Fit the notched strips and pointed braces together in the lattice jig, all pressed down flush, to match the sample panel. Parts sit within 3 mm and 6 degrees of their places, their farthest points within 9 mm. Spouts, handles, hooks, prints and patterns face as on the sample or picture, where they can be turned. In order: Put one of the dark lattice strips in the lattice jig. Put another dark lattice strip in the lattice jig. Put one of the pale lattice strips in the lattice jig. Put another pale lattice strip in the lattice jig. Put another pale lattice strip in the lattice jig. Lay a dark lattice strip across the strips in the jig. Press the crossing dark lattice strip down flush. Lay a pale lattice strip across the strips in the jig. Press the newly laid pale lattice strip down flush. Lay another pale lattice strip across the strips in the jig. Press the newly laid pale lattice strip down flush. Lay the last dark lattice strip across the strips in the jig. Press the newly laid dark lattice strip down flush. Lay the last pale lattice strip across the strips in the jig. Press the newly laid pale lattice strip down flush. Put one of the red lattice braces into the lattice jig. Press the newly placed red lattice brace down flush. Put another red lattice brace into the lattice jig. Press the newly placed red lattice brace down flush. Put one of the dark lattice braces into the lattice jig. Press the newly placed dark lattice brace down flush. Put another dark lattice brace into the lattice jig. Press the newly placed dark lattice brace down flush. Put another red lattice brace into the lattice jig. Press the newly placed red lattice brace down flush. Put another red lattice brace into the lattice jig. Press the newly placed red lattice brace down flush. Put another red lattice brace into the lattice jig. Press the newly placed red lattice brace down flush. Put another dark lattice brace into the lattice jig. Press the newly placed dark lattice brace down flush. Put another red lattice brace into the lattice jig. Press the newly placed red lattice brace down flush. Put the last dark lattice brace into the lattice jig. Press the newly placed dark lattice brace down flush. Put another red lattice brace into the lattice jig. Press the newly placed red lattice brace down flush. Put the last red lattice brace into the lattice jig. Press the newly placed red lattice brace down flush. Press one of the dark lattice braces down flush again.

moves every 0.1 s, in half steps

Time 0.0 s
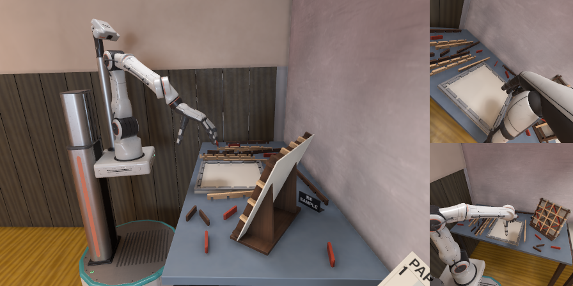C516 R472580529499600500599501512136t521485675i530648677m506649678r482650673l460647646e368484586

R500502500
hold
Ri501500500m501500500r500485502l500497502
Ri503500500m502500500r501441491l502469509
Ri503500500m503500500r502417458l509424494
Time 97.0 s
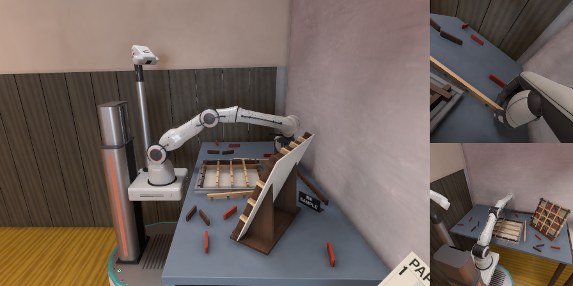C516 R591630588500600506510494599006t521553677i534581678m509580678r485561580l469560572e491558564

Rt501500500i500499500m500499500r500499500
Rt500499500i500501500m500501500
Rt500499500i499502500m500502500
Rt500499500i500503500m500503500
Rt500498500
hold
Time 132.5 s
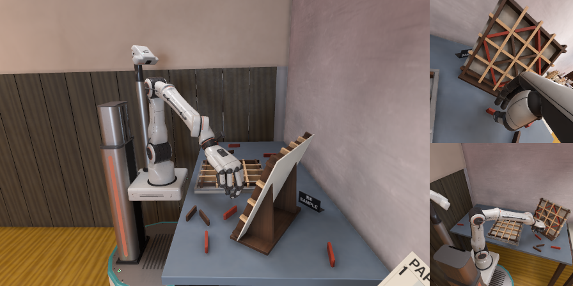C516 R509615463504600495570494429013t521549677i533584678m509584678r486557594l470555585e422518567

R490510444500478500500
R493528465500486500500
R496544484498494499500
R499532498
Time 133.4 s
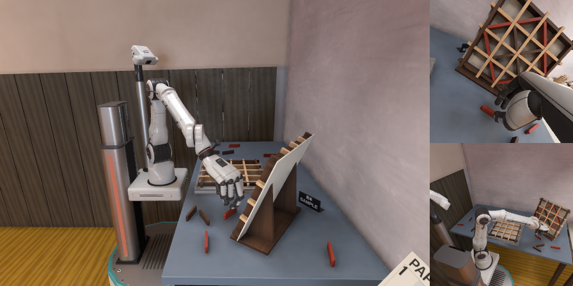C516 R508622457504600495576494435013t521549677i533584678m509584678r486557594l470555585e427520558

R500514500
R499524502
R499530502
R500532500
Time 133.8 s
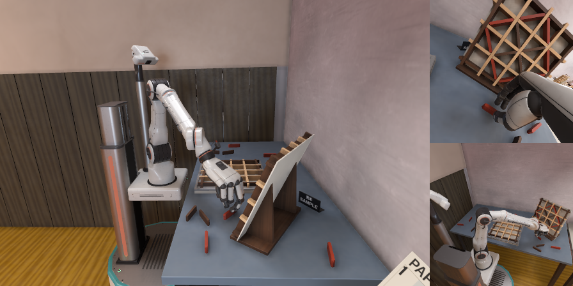C516 R508626457504600495576494435013t521549677i533584678m509584678r486557594l470555585e427520557

R500530500
R500522500
hold
R499504502
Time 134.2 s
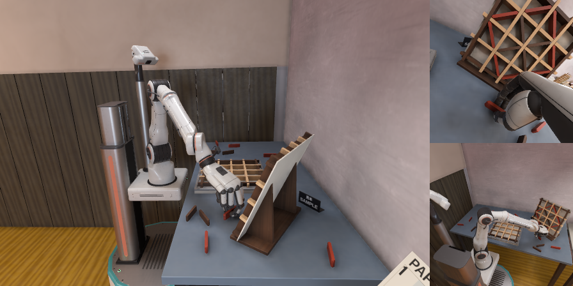C516 R508630457504600495576494435013t521549677i533584678m509584678r486557594l470555585e428521555

hold
hold
Rt500503500i500498500m500497500
Rt500505500i500496500m500495500
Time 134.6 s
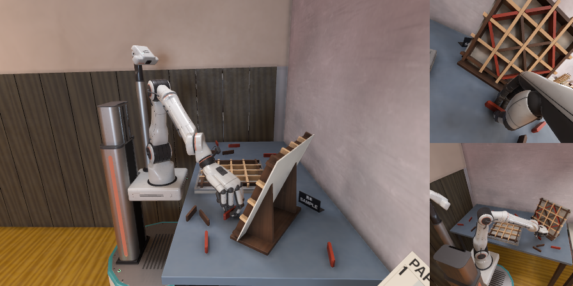C516 R508630457504600495576494435012t521550677i533583678m509583678r486557594l470555585e428521556

Ri500496500m500495500
Rt500499500i500495500m500498500
Rt501505498i500499499m500498498
Rt501513496i499496498m499495497r500501496l501501497
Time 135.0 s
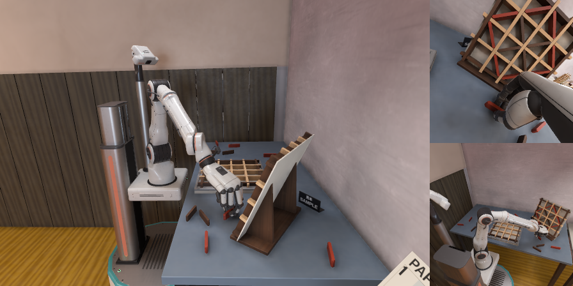C516 R508630457504600495576494435007t521551677i534580678m509580678r486557594l470555585e428521556

Rt502521493i498494497m499492496r500500496l501501496
Rt502520493i498492497m499491496r500500496
R500496500i498491497r500500496l501501496
R499470502r500500496
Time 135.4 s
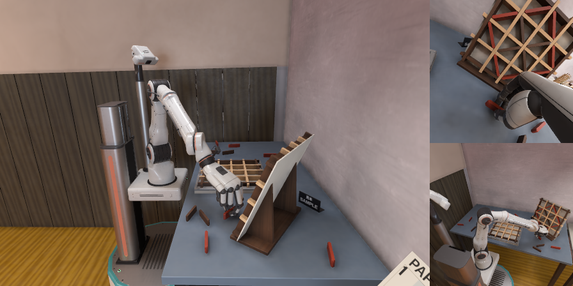C516 R508629457504600495576494435005t521554676i533581678m509580677r486557588l470557579e428521556

R498440508501496498500t502518494r500500496l501501497
R493430527501484498500r499501496l500501497
R487442550502474501500
R483468566502466501500r499501496l500501497
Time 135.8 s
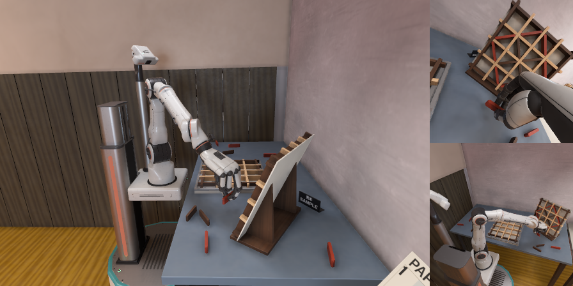C516 R507617463505600496582493444005t521554676i533580678m509580677r486558584l470558576e423519563

R481492570502464501500
R481502572504462501500r500501497l500501497
R482504574504462499500
R482504576504460499500r500502498
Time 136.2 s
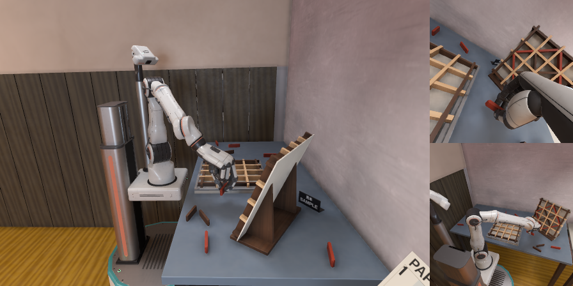C516 R503615480507600498596493471005t521554676i533580678m509580677r486559580l469559572e419518570

R481504572504462501500
R481504572504462501500
R482504574506462502500
R482504574506462502500
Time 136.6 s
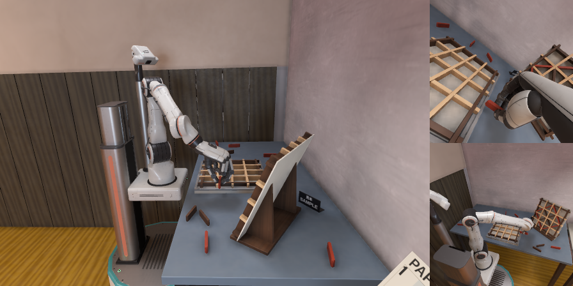C516 R499615496506600501600494499005t521554676i533580678m509580677r486560579l469559572e416518576

R482504574504460501500
R483504572504460501500
R482504574506460502500
R483504572506462502500
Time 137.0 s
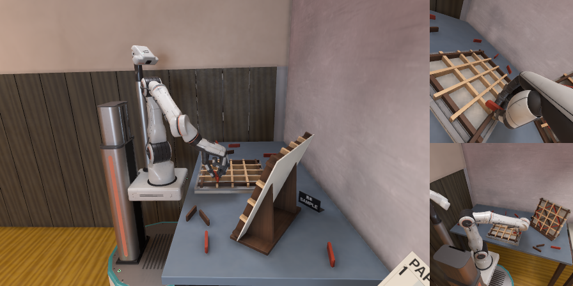C516 R495615512506600503596494528005t521554676i533580678m509580677r486560579l469559572e414518580

R483504572503462503500
R482504574503462503500
R482504574505462503500
R483502572506462502500
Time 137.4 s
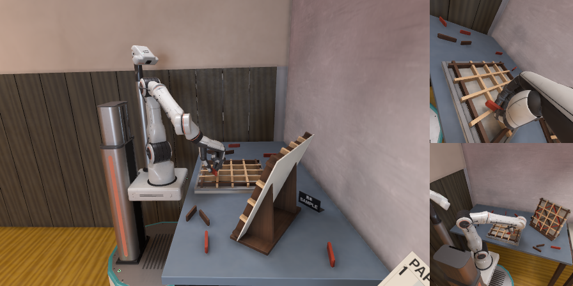C516 R491615527503600505585494553005t521554676i533580678m509580677r486560579l469559572e411519583

R484506568506464502500
R489516551504474501500
R494526531503484503500
R496520514503492503500t501518494r499501500
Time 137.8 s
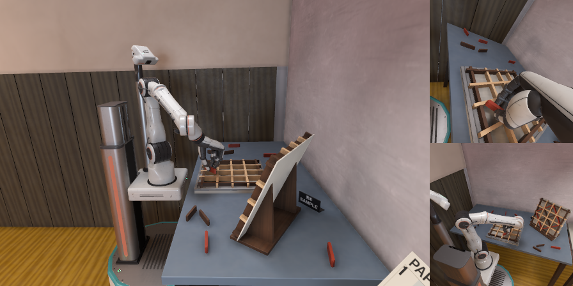C516 R489618537501600507574494567005t521554676i533580678m509580677r486560579l469559572e409519584

hold
R500502500
hold
hold
R498506499502500499500
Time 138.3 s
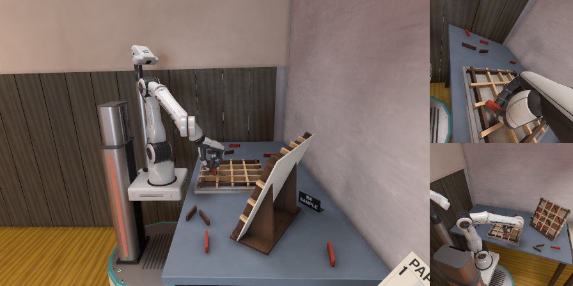C516 R489618537501600508574494567005t521554676i533580678m509580677r485561580l469559572e410519583

R498508499503498497500
R500510500504498499500
R502512499503500503500
R503510497
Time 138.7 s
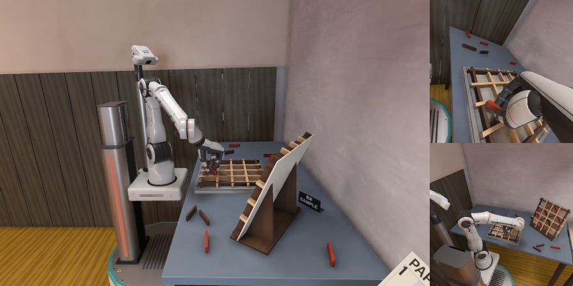C516 R489620537501599511574492567005t521554676i533580678m509580677r485561580l469559572e412519581

R501506498498500499500
R500508500495500495500
R498510501493500494500
R497512503493500494500
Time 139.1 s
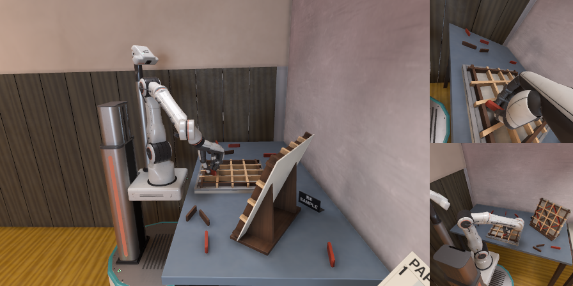C516 R489621537503600508573492567005t521554676i533580678m509580677r485561580l469559572e411519582

R497514503495500495500
R498510501497500497500
R499508502
hold
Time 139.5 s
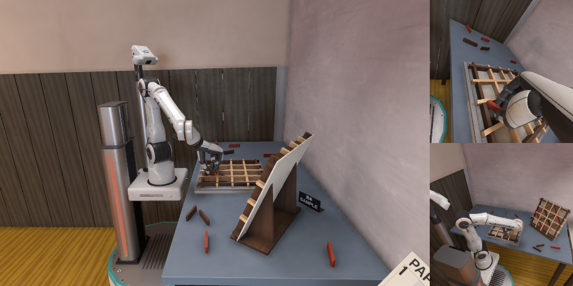C516 R488623537506600505573492568005t521554676i533580678m509580677r485561580l469559572e410519584

hold
R500502500
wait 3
Rt501516495i499492497m500493497
Rt500507498i500497499m500497499
Rt500499500i500501500m500501500
Rt500499500
Rt500498500i499502500m500502500
Rr501500500l499500500
R500502500i500501500
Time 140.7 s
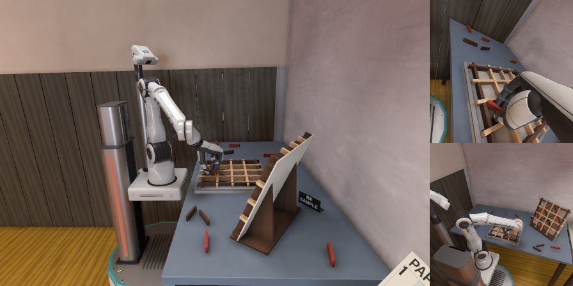C516 R488623537506600505573492568010t521551676i532582678m509582678r486561580l468559572e410519584

R500490500
R499476502t500499500m500501500r500499502l500500502
R503470503r500499505
R509472505502500499500r499498505l502497505
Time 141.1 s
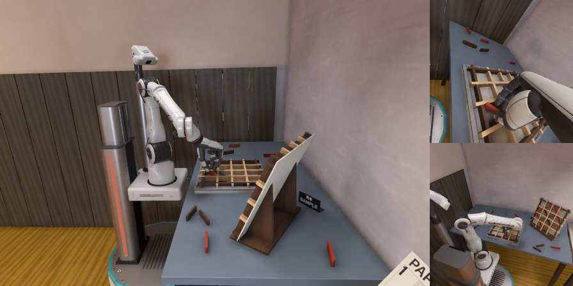C516 R489618537506600505573492568012t521550676i533583678m509583678r486560582l468559574e408519586

R519484505i501501500r499498509l502498504
R528498510502500501500t501500500r500498507l502498507
R523510508501500502500r500499506l501499506
R510516503r500500503l501499506
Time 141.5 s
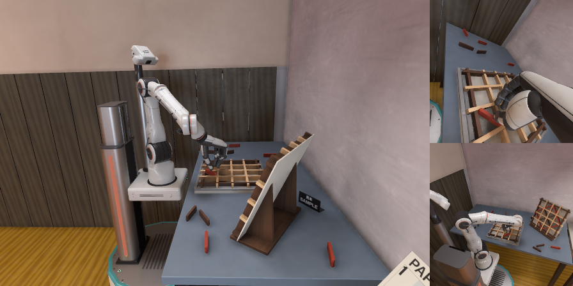C516 R493616539506600506573492568012t521550676i534584678m509583678r486557590l469556580e409519584

R501518498r500500503l500500503
R498518499
R500520500r500500501
R500520500t500499500
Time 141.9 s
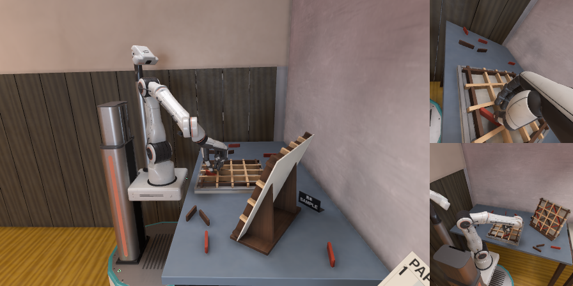C516 R493620539505600506573492568012t521550676i534584678m509583678r486557594l469556584e410519583

R498520499
R495518497
R495518497t499498501
R498518499t499496502
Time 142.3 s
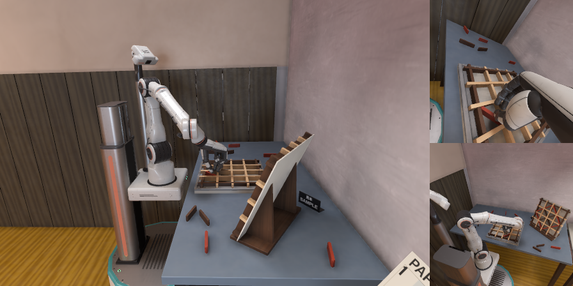C516 R493621538505600506573492568009t522553675i534584678m509583678r486557594l469556584e410519582

Rt499494502
Rt499493502
Rt499492502
R499508502
R499496502t498491503
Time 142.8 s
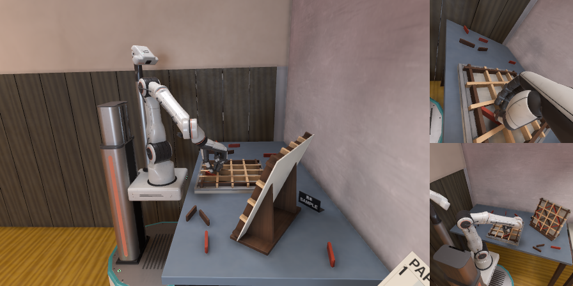C516 R493621538505600506573492568010t522553676i534584678m509583678r486557594l469556584e410519582

R501480490501502498500t499491503
R499464471501504498500
R495470441500510500500t501503499
R493488409500516500500t501505498
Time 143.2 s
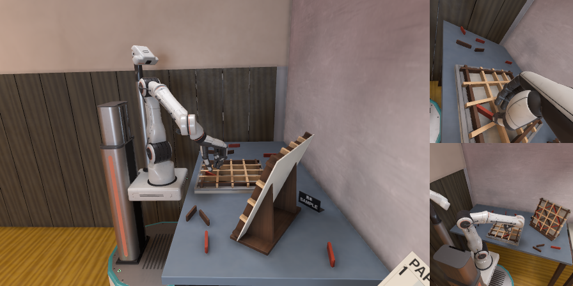C516 R493615532506600506576492565018t521545678i534584678m509583678r486557594l469556584e411519582

R493500395500518500500
R494504391499518502500
R494504391499518502500
R492504388498520501500
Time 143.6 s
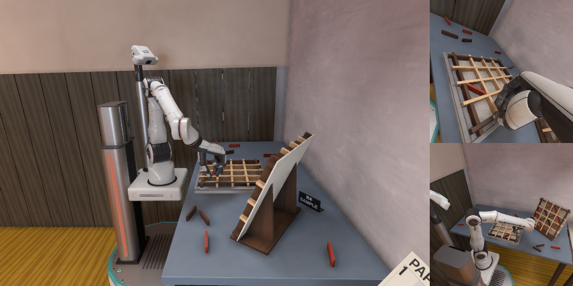C516 R491615509506600506584491554013t521549677i534584678m509583678r486557594l469556584e419518569

R494502391496520501500
R494502391496518501500
R493502393498518501500
R492502390496520501500
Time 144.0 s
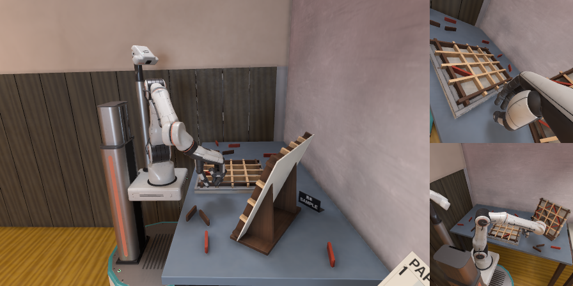C516 R490615485507600505591492542013t521549677i534584678m509583678r486557594l469556584e424520555

R492502390496520501500
R493502393496518501500
R494504391496518501500
R494502391498520499500
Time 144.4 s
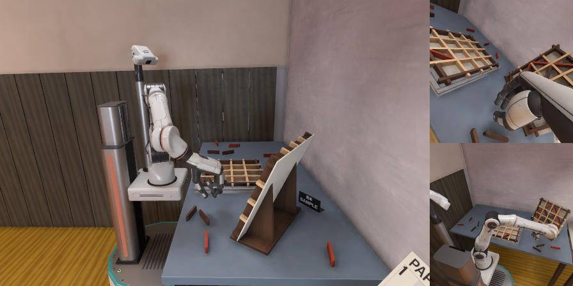C516 R488615461506600504596493529013t521549677i534584678m509583678r486557594l469556584e427525540

R493502393498520499500
R494502391496520501500
R494502391496518501500
R493502393496518499500
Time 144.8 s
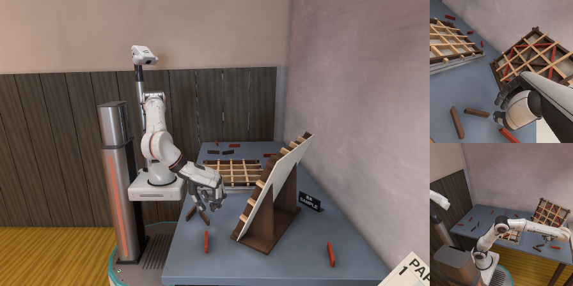C516 R487615441506600503598494516013t521549677i534584678m509583678r486557594l469556584e428534525

R493504393496518499500
R494506397496518501500
R496524429496514501500
R499544467
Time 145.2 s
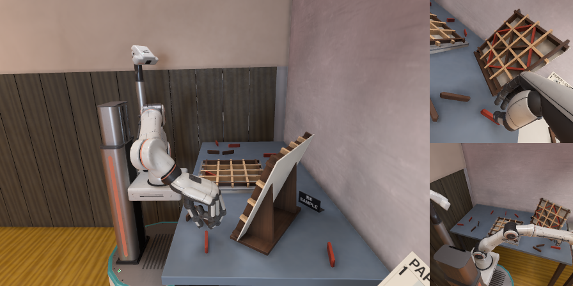C516 R485617417506600503600494503013t521549677i534584678m509583678r486557594l469556584e429545511

R500536492
R501516498
hold
hold
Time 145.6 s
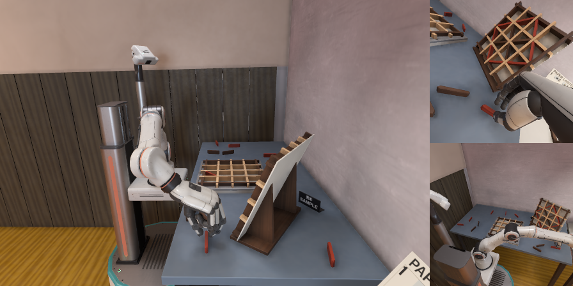C516 R485622416506600501600494502013t521549677i534584678m509583678r486557594l469556584e429546510

R501500502
hold
R501500502
R501500502
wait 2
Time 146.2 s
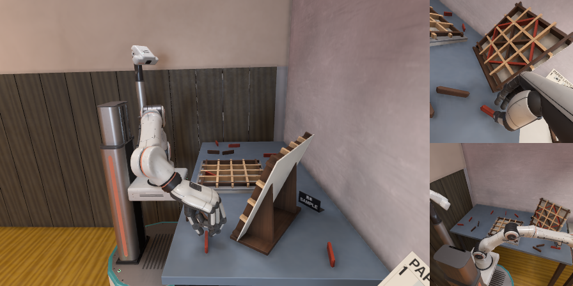C516 R486622416506600501600494502013t521549677i534584678m509583678r486557594l469556584e429546510

R501512502
R499524502
R500532500
R500530500
